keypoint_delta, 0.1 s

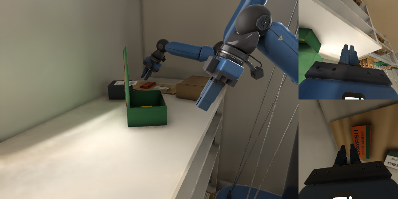R -36 276 1246, -49 83 25, 74 55 -38, 16. L 134 188 505, -48 88 -3, -1 -4 -100, 6. Base. Camera 342, -1 32 95, 100 3 0

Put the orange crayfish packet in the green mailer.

R484475508514524492589532454 L499500500501500496501500505 B500500500
